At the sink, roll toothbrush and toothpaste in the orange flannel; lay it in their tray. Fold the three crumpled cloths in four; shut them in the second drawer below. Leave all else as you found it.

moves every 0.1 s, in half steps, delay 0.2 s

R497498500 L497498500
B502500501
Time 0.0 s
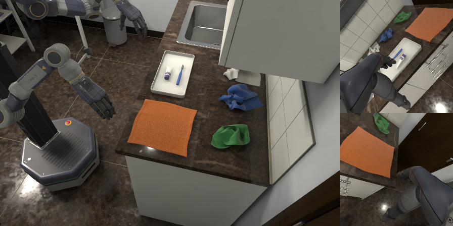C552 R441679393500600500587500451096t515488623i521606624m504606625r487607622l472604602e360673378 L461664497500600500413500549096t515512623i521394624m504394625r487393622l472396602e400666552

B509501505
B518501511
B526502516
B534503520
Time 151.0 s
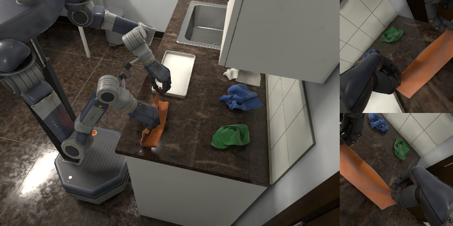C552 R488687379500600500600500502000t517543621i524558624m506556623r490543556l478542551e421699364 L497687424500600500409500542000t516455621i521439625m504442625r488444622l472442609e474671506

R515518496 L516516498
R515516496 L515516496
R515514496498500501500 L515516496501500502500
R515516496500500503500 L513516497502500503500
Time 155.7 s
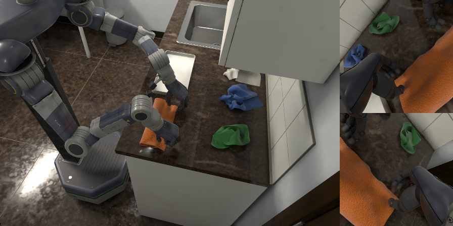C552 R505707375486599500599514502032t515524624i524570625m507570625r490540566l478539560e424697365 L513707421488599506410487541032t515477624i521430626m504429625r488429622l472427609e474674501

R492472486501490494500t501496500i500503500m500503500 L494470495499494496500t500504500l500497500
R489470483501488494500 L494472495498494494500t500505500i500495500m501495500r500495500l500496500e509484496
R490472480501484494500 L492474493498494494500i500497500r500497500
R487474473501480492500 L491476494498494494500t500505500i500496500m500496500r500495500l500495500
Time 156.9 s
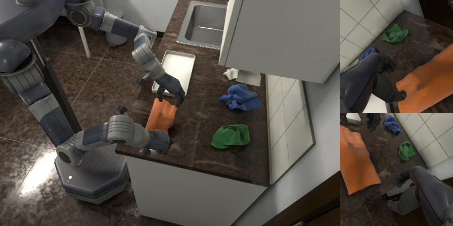C552 R496692355500600500591500542042t515518624i524575625m507575625r490540566l478539560e421694354 L507693415500600500404500529060t515491624i521416626m504416625r488415622l473414609e476670496

R472500461502480496500m500502500 L476502475499494498500t500504500m500496500r500497500l500498499
R474500462504480495500i500501500 L478502474499494498500t500504500i500497500r500497500l500496499
R475498464504482495500t500499500i500501500 L476504475t500504500i500497500m500497500r500497500l500495498
R476498468503486498500i500501500 L476504475500496497500i500497500m500497500r500497500e501494472
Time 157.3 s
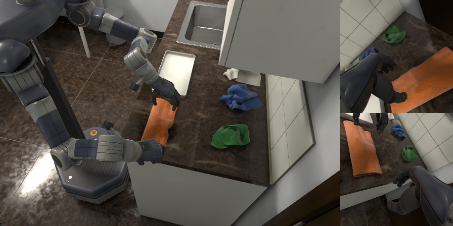C552 R490692345503600503582496556045t515517624i524577625m507577625r490540566l478539560e417693349 L502694409502600499403502524068t515495624i521411626m504411625r488411622l473411609e476670490

R478498474502488499500t500498500i500502500m500501500e489488479 L478504474499494498500t500504500i500496500m500496500r500496500l500496499e500492470
R483498481502490499500e486490478 L480504477
R487498487502494499500e489492483 L483504481500496500500t501504500i500496500m500496500r500496500l500497499
R494498495e494496492 L486502485
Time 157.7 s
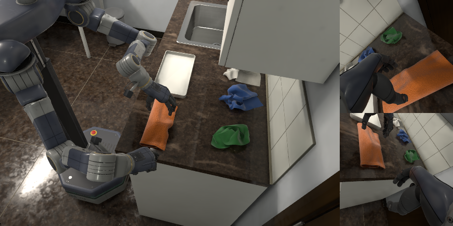C552 R486692338506600506575492566047t515516624i524578625m507578625r490540566l478539560e415691345 L497695403503600499402503521076t514499624i521408626m504407625r488407622l473406607e476670484

L490500490
L495500496
hold
hold
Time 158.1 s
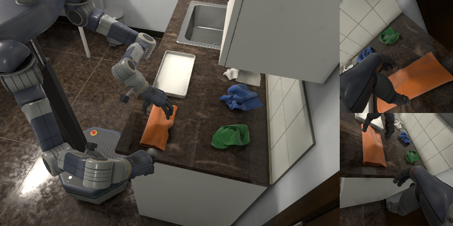C552 R484692336506600507573491568049t515515624i524579625m507579625r490540566l478539560e413690343 L495696399503600499402503519084t515503624i522404626m504404625r487403622l472403606e476669479

hold
hold
hold
R498498504 L498498504
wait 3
L496512505t500497501m500501500r500501500l500501501
L496526508500502503500t500492501i499503500m500502500r500503500l500502501
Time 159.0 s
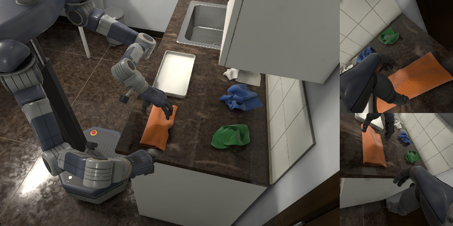C552 R484692336506600507573491568049t515515624i524579625m507579625r490540566l478539560e413690343 L494696399503600499402503519084t515503624i521404626m504404625r487403622l472403606e476669479

L494534509501502504500t500499500i499500500m500500499l500502501
L495532506501502504500t500496500i500502500m500501500
L496528505t500502499m500502500
L498522504t500498500
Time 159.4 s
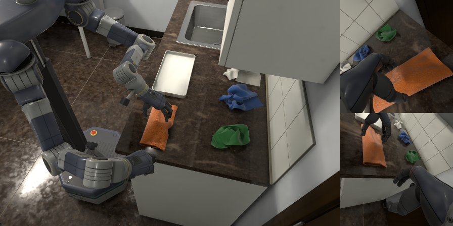C552 R484692336506600507573491568049t515515624i524579625m507579625r490540566l478539560e413690343 L494702400501600500402501520079t515499625i521405626m504405625r488406622l473405607e475672481

L498518504t500502500i500501500
L498516504
L497514502
L497512502t500501500i500499500r500502500l500501500
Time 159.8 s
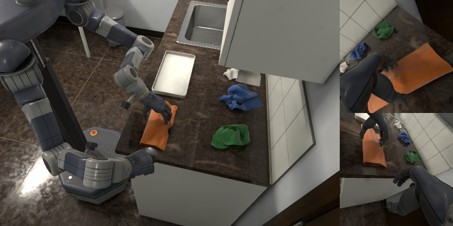C552 R484692336506600507573491568049t515515624i524579625m507579625r490540566l478539560e413690343 L494706400500600500402500520077t515498625i521406626m504407625r488406622l473405607e473675482

L498510504t500496500i500501500m500501500r500505500l500505502
L500506503t500499500r500500499l499500500
Lt500496500i500502500m500502500r500504500l500503501
Lt500501500i500500499m500499500r500497500l500498499
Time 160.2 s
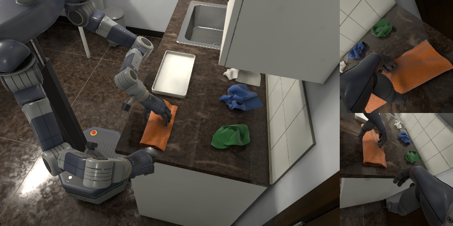C552 R484692336506600507573491568049t515515624i524579625m507579625r490540566l478539560e413690343 L493709401500600500402500520076t515498625i521407626m504407625r488409622l472408608e472677483

Lm500499500r500498500
Li500499500m500499500
hold
Lt500499499i500502500m500502500r500502500l500499500
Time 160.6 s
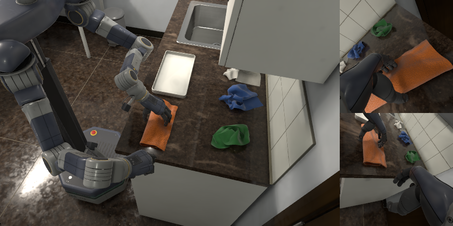C552 R484692336506600507573491568049t515515624i524579625m507579625r490540566l478539560e413690343 L493710401500600500402500520077t515498625i521407625m504407625r487407622l473408608e472677483

Lt500497500i500505500m500501500r500507500l500503501
Lt500499500i500502500m500502500r500502500l500499500
hold
Lt500498500i500502500m500503500r500499500l499500500
Lt500496500i500504500m500501500r500505500l500505501
Lt500498500i500502500m500502500r500501500l499500500
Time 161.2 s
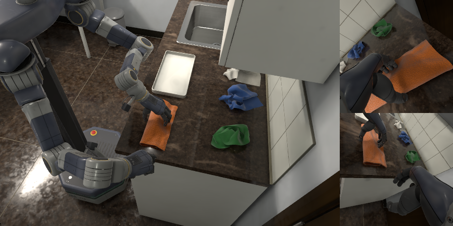C552 R484692336506600507573491568049t515515624i524579625m507579625r490540566l478539560e413690343 L494710401500600500402500520073t515497625i521410625m504409625r487410622l473408608e472677483

Lt500496500i500503500m500502500r500506500l500503500
Lt500491500i500506500m500504500l499501499
Lt500486499i500509500m500505500r500505500l500502499
Lt500486499i500508500m500506500r500504500l499501498
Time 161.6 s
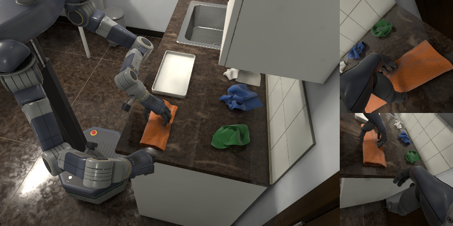C552 R484692336506600507573491568049t515515624i524579625m507579625r490540566l478539560e413690343 L494710401500600500402500520067t515494625i521413625m504411625r487413622l473414610e472677483

Lt500489499i500508500m500507500r500506500l499503498
Lt500494500m500506500r500507500l499503499
Lt500499500i500503500m500503500r500503500l500501499
Lt500504500i500499500m500500499r500498500l500497500
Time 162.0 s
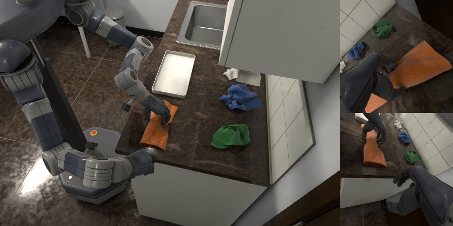C552 R484692336506600507573491568049t515515624i524579625m507579625r490540566l478539560e413690343 L493710401500600500402500520046t515480624i521421625m504418625r488419622l473420610e472677483

Lt500508500i500496500m500498500r500495500l500495500
Lt500508500i500495500
L497500502t500505500i500497500
Lt500499500i500501500m500502500r500501500l500502500
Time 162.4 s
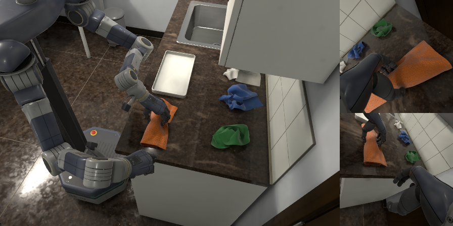C552 R484692336506600507573491568049t515515624i524579625m507579625r490540566l478539560e413690343 L494710401500600500402500520048t515484624i521421625m504420625r487420622l472418610e472677483

Lt500497500i500501500m500501500r500503500l500502500
Lt500492500i500504500m500502500r500506500l500506499
Lt500487499i500506500m500503500
Lt501486498i500507499m500504499r500504500l500504500
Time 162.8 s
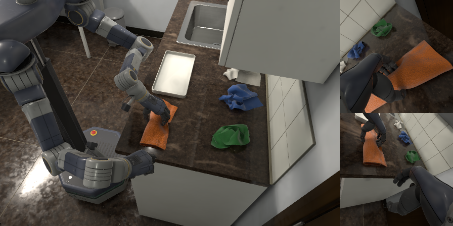C552 R484692336506600507573491568049t515515624i524579625m507579625r490540566l478539560e413690343 L493710401500600500402500520053t515487624i521419625m504419625r487419622l472417610e472677483

Lt501487498i500508499m500505499r500504500l500503500
Lt501490498i500507499m500505499r500505500l500504500
Li500505500m500504500r500505500l500504500
L500500503t500494499i500505499m500504500r500505500l500504500
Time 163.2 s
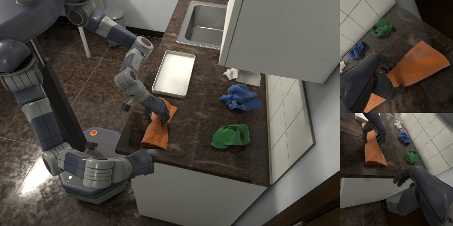C552 R484692336506600507573491568049t515515624i524579625m507579625r490540566l478539560e413690343 L493710401500600500402500520035t516474623i521426625m504423625r487425622l472423609e472677483

Ll500503500
Lt500493499i500505499m500504500r500504500l500503500
Lt500492499i500505500l500503500
Lm500503500
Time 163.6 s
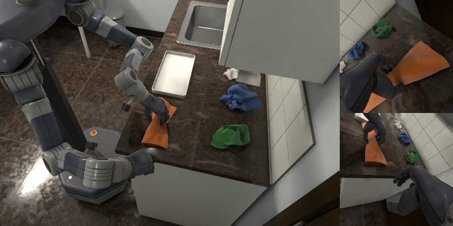C552 R484692336506600507573491568049t515515624i524579625m507579625r490540566l478539560e413690343 L493710401500600500402500520027t516471623i521430624m504428625r487430622l472428609e472677483

Li500505500m500503500r500504499l500502500
Lt500495499l500502500
Lt499497500i500503500r500504499l500503500
Lt499498500r500504500
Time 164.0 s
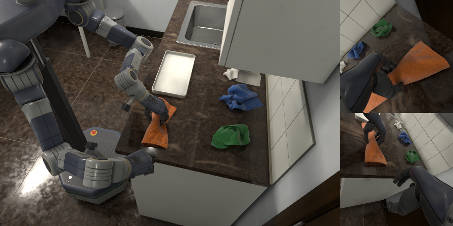C552 R484692336506600507573491568049t515515624i524579625m507579625r490540566l478539560e413690343 L493710401500600500402500520025t516471623i521431625m504430625r487431622l472431609e472677483

Lt499498500i500502500r500504500
Lt499498500r500504500l500501500
hold
Lt499498499l500501500
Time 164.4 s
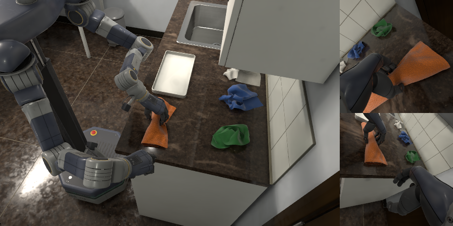C552 R484692336506600507573491568049t515515624i524579625m507579625r490540566l478539560e413690343 L494710401500600500402500520026t516473624i521432625m504431625r487433622l472434609e472677483

hold
hold
Lt500498500i500501500
Lm500501500
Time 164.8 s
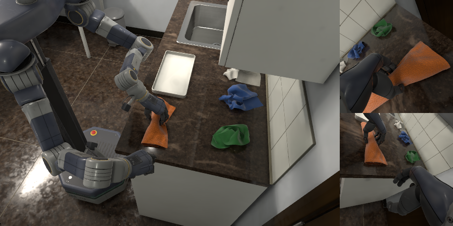C552 R484692336506600507573491568049t515515624i524579625m507579625r490540566l478539560e413690343 L494710401500600500402500520028t516474624i521432626m504431625r487435622l472435609e472677483

Lr500501499l500499500
Lt499499500m500499500r500498499l500496500
Lt500494499i500504499m500501500r500502499l500501500
Lt500490498i500506499m500502500
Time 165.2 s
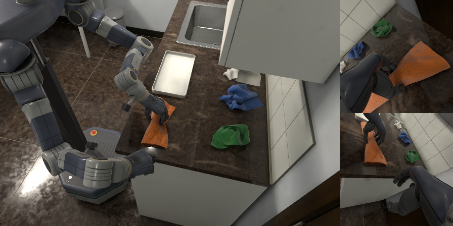C552 R484692336506600507573491568049t515515624i524579625m507579625r490540566l478539560e413690343 L493710401500600500402500520028t516475625i521431626m504431625r487435622l472435609e472677483

Lt501485496i499509498m500504499
Lt501485496m500504499
L498498501r501503500
Li500508498e506492501
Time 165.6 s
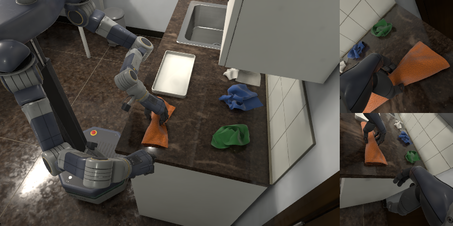C552 R484692336506600507573491568049t515515624i524579625m507579625r490540566l478539560e413690343 L493710401500600500402500520026t516473624i521433625m504432625r487435622l472435609e472677483

L500494503
L500492503
L498490504
L498486504m500503499
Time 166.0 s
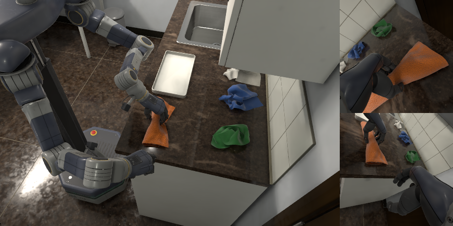C552 R484692336506600507573491568049t515515624i524579625m507579625r490540566l478539560e413690343 L493709401500600500402500520023t516471624i521433625m504433625r487435622l472436609e473676483

L498484504l500501500
L500484503t500489497r500503499
L500484503
L499480506t500491498
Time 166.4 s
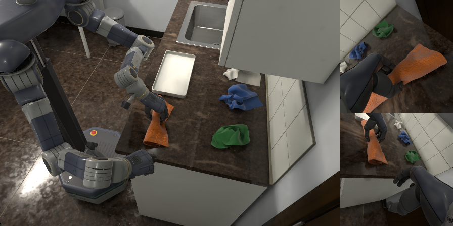C552 R484692336506600507573491568049t515515624i524579625m507579625r490540566l478539560e413690343 L493707401500600500402500520020t516469623i521434625m504434625r488436622l472436609e473675483

L499476506
L499472506
L499470506t500492498i500507499
L499470506i500506499
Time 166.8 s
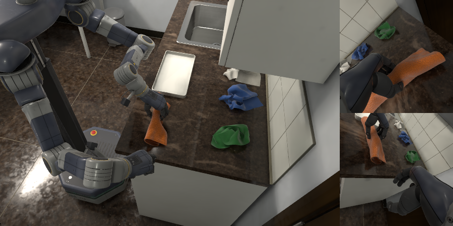C552 R484692336506600507573491568049t515515624i524579625m507579625r490540566l478539560e413690343 L494703401500600500402500520020t516469623i521434625m504434625r487436622l472437609e474674483

L499472506t499493499m500501500r500503500
L498474504t499495499l500501500
L498478504t499495499i500505499
L498484504t499496499i500504499r500503499
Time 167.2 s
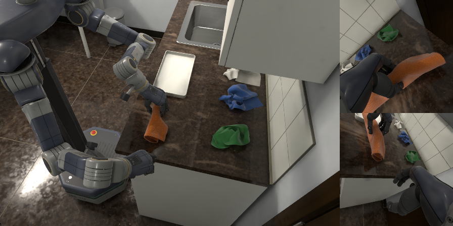C552 R484692336506600507573491568049t515515624i524579625m507579625r490540566l478539560e413690343 L494696402500600500402500520020t516469624i521434626m504434625r487436622l472437609e475671482

Lt499497499
L500496503t499498499i500503499
Lt499498500
Lm500500501
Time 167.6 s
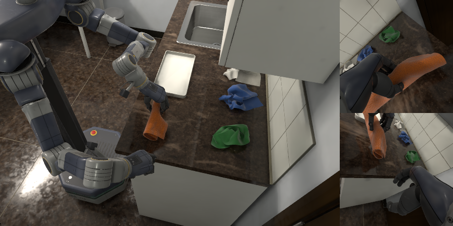C552 R484692336506600507573491568049t515515624i524579625m507579625r490540566l478539560e413690343 L494693402500600500402500520021t516471624i521435626m504434625r487437622l472437609e476670481

Lt500495499m500501500
hold
Lt500496499
Lm500500499
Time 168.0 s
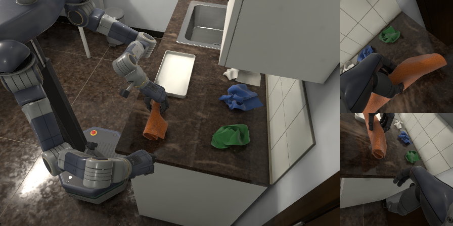C552 R484692336506600507573491568049t515515624i524579625m507579625r490540566l478539560e413690343 L494693402500600500402500520022t516472625i521435625m504434626r487438622l472437609e476670481

Lt499498500i500502500
hold
Lt499496499
hold
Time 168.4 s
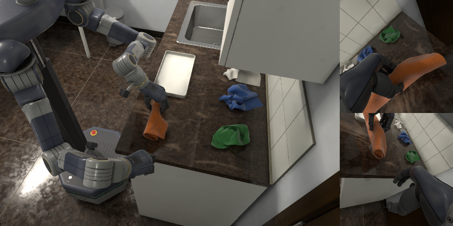C552 R484692336506600507573491568049t515515624i524579625m507579625r490540566l478539560e413690343 L494693402500600500402500520022t516472624i521435625m504434625r487438622l472437609e476670481

Lt499497499
Lm500500501
hold
Lt499496499
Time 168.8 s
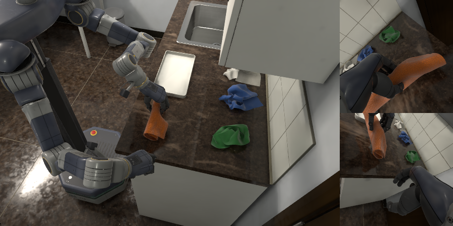C552 R484692336506600507573491568049t515515624i524579625m507579625r490540566l478539560e413690343 L494693402500600500402500520022t516472624i521435626m504434624r487438622l472437609e476670481

Lt500497500
hold
L498496507
L499486518l500501500e507492515
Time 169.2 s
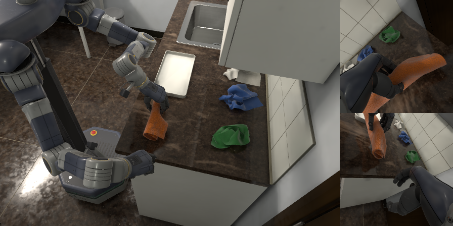C552 R484692336506600507573491568049t515515624i524579625m507579625r490540566l478539560e413690343 L494693402500600500402500520023t516472624i521435626m504434626r487438622l472437609e476670481

L501480532500502500500r501502500
L502478546
L504480555500504500500
L505488562
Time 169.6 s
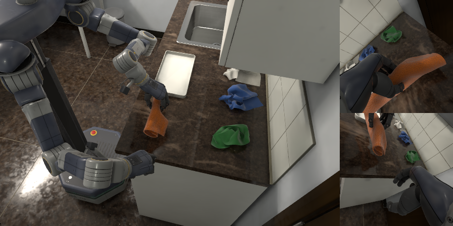C552 R484692336506600507573491568049t515515624i524579625m507579625r490540566l478539560e413690343 L494691406500600500402500521023t516472625i521435626m504434626r487438622l472438609e477669484

L507496568500504500500r500502499e493510563
L508498577e487512575
L510498586500504500500e479516581
L510498593501504502500e472518585
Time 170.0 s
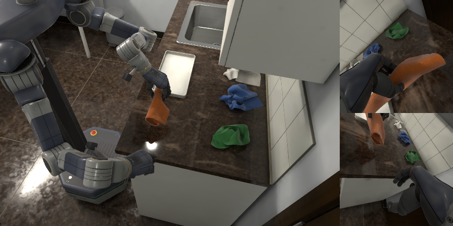C552 R484692336506600507573491568049t515515624i524579625m507579625r490540566l478539560e413690343 L496688419500600500403500523023t516472625i521435626m504434626r488438622l472438609e476671496

L510500596501504502500e464518585
L510498593500504500500e458516583
L511498590500504500500e453516576
L510498586500504500500e451514568
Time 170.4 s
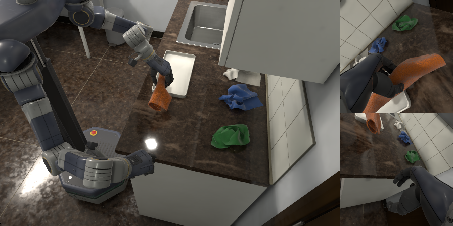C552 R484692336506600507573491568049t515515624i524579625m507579625r490540566l478539560e413690343 L498688439500600500403500526023t516472625i521435626m504434626r488439622l472438609e470675515

L508500580e449514559
L507500575502502499500e449512552
L507502572e448512544
L505506569501502502500e448514537
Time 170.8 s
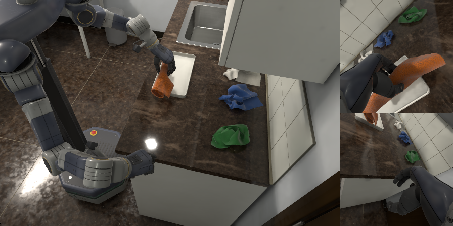C552 R484692336506600507573491568049t515515624i524579625m507579625r490540566l478539560e413690343 L501688457500600499404500529023t516472625i521435626m504434626r488439622l472438609e458678530

L506508564e450514533
L504510555e457512526
L503514543e461514518
L500520530e464516510
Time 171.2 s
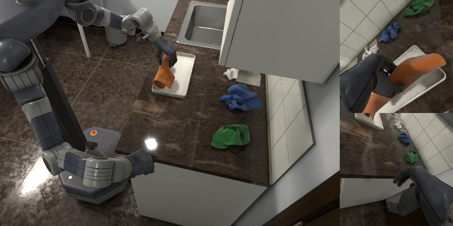C552 R484692336506600506573491568049t515515624i524579625m507579625r490540566l478539560e413690343 L502690473500600500405500530023t516472625i521435626m504434626r488439622l472438609e447681539

L500524523e468518504
L499526516e472518503
L500526510
L504522505
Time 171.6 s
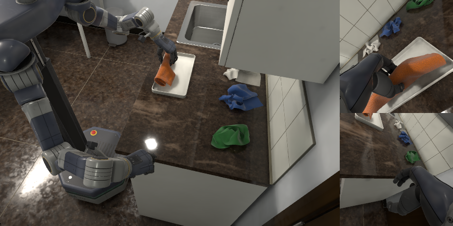C552 R484692336506600506573491568049t515515624i524579625m507579625r490540566l478539560e413690343 L503694480500600500405500530023t516472625i521435626m504434626r488439622l472438609e438684541

L508516501
L513512497501500502500
L518510497501500504500
L520510497502500506500
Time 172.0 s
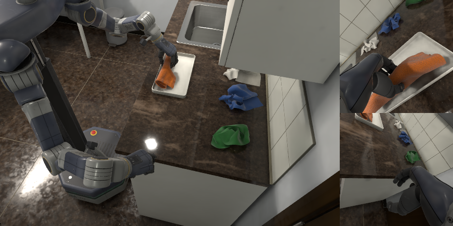C552 R484692336506600506573491568049t515515624i524579625m507579625r490540566l478539560e413690343 L504699482499600500405499530023t516472625i521435626m504434626r488439622l472438609e435687541

L518508497502500506500
L515508496502500506500
L515508496502500506500
L515508496503500508500
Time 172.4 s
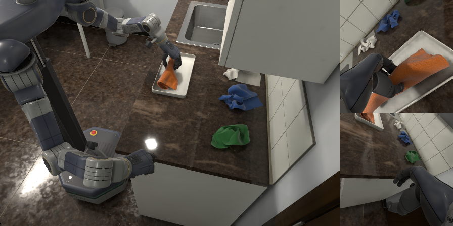C552 R484692336506600506573491568049t515515624i524579625m507579625r490540566l478539560e413690343 L509702481495600502405495530023t516472625i521435626m504434626r488439622l472438609e440685540

L516510498502500509500
L516510498502500509500
L515508496503500508500
L516506495504500509500
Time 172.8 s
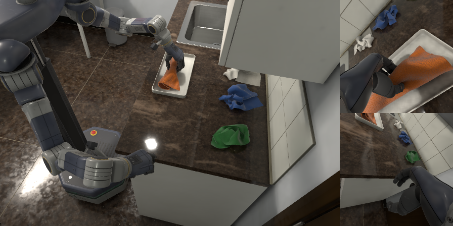C552 R484692336506600506573491568049t515515624i524579625m507579625r490540566l478539560e413690343 L512704480489599503405488530023t516472625i521435626m504434626r488439622l472438609e445683539

L518508497503500510500
L516508498503500510500
L513508497503500508500
L510506497502500506500
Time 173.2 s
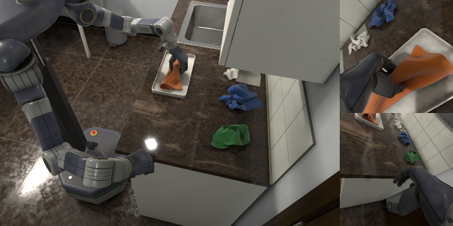C552 R484692336506600506573491568049t515515624i524579625m507579625r490540566l478539560e413690343 L516706479482598506406481530023t516472625i521435626m504434626r488439622l472438609e451680536

L509504498501500504500
hold
hold
hold
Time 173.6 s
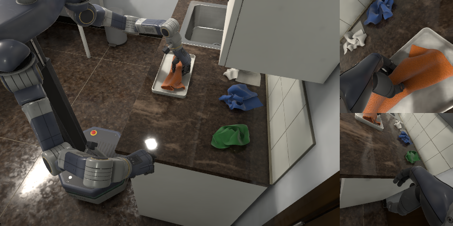C552 R484692336506600506573491568049t515515624i524579625m507579625r490540566l478539560e413690343 L518708479476597508408475529023t516472625i521435626m504434626r488439622l472438609e455678534

hold
L497492502501500502500e508488504
L494484502501500504500
L492476503503500508500
